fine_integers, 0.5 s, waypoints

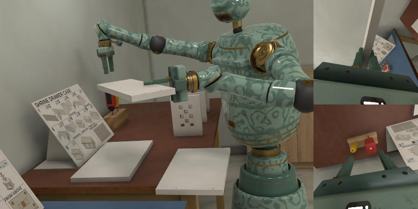R 594 -462 1099, -1 0 -100, 48 88 0, 72. L 581 313 1110, 100 -9 1, 1 1 -100, 17. Base. Camera 839 1436 1297, -24 -95 -21, -96 26 -11
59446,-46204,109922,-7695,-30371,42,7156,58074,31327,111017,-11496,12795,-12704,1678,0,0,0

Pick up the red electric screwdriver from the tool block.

59359,-46295,109933,-7699,-30380,20,7156,57992,31224,111233,-11439,12693,-12777,0,421,208,73
